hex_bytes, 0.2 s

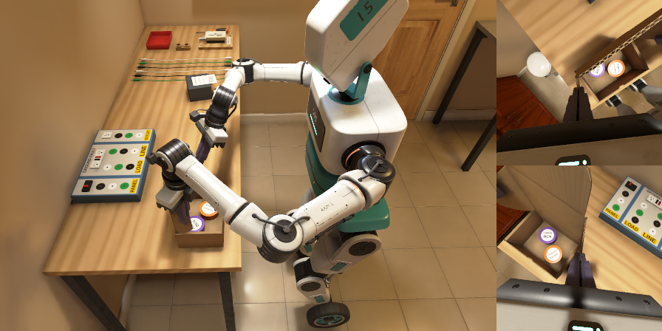R -177 837 800, -39 90 -21, -48 0 88, 2. L -187 807 561, -5 100 2, 46 0 89, 2. Base. Camera 990, 0 73 69, 100 1 0

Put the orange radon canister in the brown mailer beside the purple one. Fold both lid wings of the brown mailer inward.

81C714813663821B2DFFB80E8AE80784181E467FFF800800800
